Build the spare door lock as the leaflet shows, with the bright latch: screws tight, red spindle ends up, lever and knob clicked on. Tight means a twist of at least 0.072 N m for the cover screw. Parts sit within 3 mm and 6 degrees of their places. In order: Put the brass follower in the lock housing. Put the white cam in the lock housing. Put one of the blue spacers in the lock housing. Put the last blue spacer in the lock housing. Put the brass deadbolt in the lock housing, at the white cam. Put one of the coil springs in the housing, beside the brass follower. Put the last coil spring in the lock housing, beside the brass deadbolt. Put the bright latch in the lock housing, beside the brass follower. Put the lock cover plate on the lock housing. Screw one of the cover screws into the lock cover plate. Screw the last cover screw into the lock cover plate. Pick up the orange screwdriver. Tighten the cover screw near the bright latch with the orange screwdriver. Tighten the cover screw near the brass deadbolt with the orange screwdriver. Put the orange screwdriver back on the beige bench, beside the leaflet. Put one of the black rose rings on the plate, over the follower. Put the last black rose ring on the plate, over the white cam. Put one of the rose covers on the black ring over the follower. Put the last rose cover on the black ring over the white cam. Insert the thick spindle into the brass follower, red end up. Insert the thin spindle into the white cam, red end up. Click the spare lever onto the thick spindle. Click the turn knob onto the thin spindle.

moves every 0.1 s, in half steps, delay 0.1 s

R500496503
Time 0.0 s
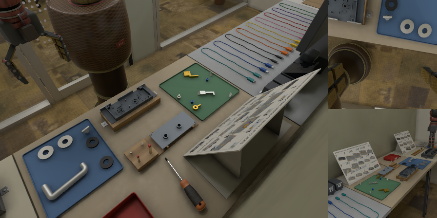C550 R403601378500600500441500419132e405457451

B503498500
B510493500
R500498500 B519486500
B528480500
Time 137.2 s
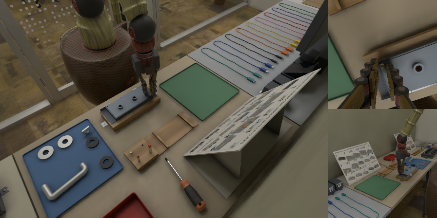C550 R482646397501600499419500442015e441493446

R496498496500380500500
R496498496500382500500
R497496494500382500500
R497496494499380501500
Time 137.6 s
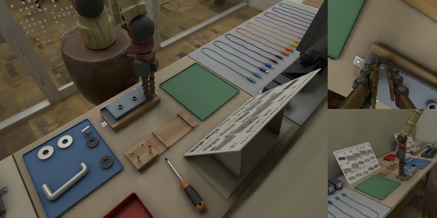C550 R481646396501600500492500400015e441493445

R500498494499380501500
R501498496500380500500
R503496494500382500500
R504496496500382500500
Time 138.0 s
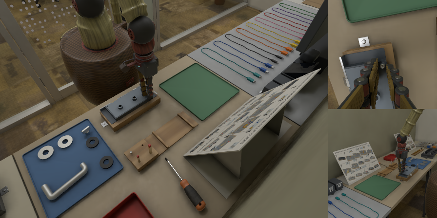C550 R482646395500600500572500430015e441493444

R504498498500380500500
R503498500500380500500
R504498501499380499500
R504498501499390499485
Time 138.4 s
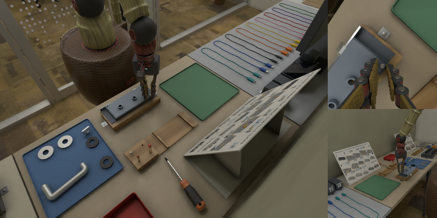C550 R483646394500600499599500511015e442494444

R501498501500430500500
R499498501500474500500
hold
hold
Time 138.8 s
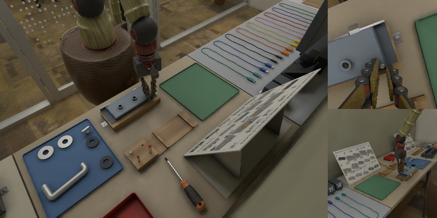C550 R484646395500600499591500541009e442494443

R497496500500500500500
hold
hold
hold
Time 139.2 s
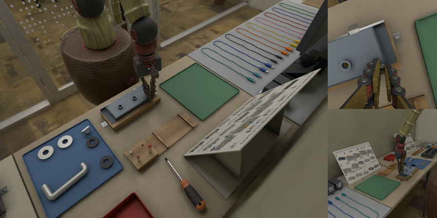C550 R484646395500600499591500541007e442494443

hold
R494496500500548500500
R493496499500598500500
R492496500500618500500
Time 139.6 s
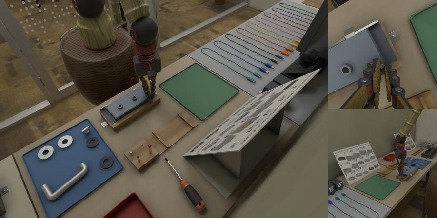C550 R483646394501600499600500507007e442494443

R493496502500618500500
R492496503500618500500
R493496505500620500500
R493496505500620500500
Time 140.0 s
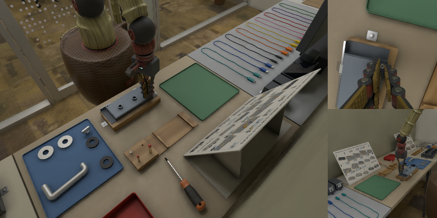C550 R482646395500600499570499428007e442494444

R495496506500618500500
R496496507501618499500
R497496506501620499500
R499496507501620499500
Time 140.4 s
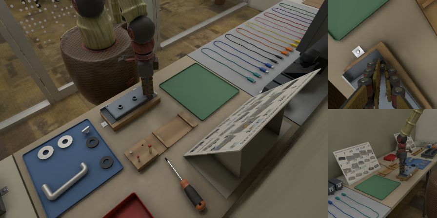C550 R482646396501600499490499401007e441493445

R500496506500620500500
R500496506500620500500
R502496504501620499500
R503496503501618499500
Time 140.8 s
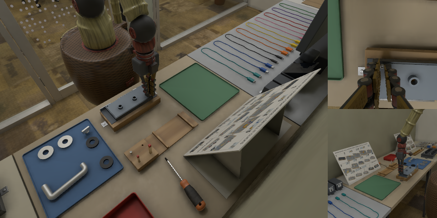C550 R482646397500600499417500444007e441493445

R503496503501618499500
R504496501499620499500
R503496500499620499500
R504496498499620499500
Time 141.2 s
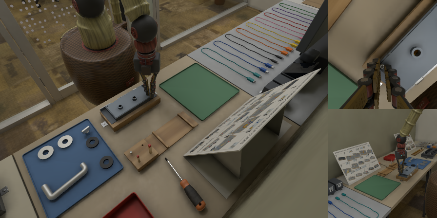C550 R484646398500600499404500527007e442493445

R503496497500620497500
R501496496499620499500
R501496496499620499500
R500496494499620499500
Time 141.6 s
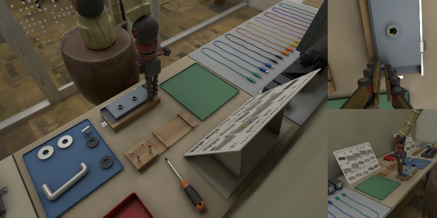C550 R485646397500600500460500591007e443494444

R500496494499620499500
R497494494500620500500
R497494494500612500510
R497494497500570500508
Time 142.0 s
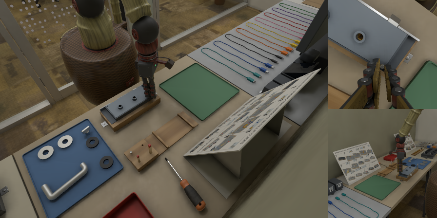C550 R485646395500600500543500590007e443494444

R497494500499526499500
hold
R497494500500500500500
hold
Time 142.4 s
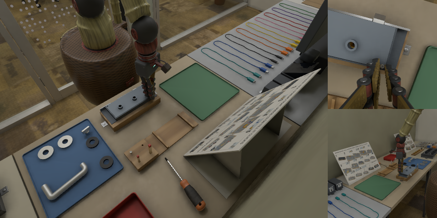C550 R484646395501600499553500585015e442494444

R499498501500492500500
R500498503500454500500
R500496506500414500500
R499496507500392500500
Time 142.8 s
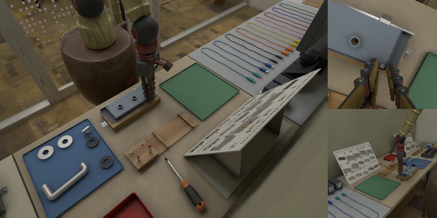C550 R485646396500600500523500597015e443494444

R499498507500388500500
R496498507500388500500
R496498507500388500500
R495496506500388500500
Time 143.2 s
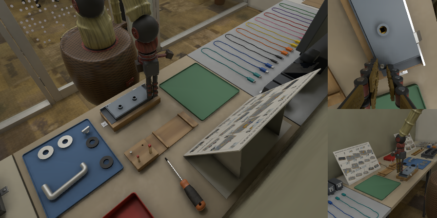C550 R484646397500600499445501583015e442493445

R493496505500388500500
R492496503500388500500
R493498502500388500500
R493498502500388500500
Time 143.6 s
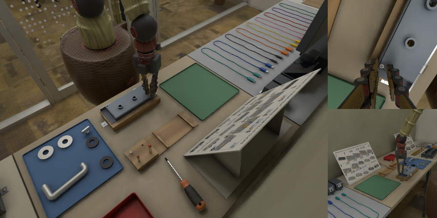C550 R483646398501600499401501516015e442493445

R492498500500388500500
R493498499500386500500
R494498497500386500500
R493498496500388500500
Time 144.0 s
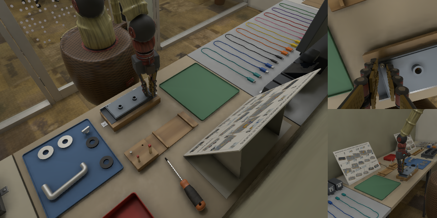C550 R482646397501600500422500438015e441493445

R493496496499388501500
R496496496499388501500
R498496496500388500500
R498498493500388500500
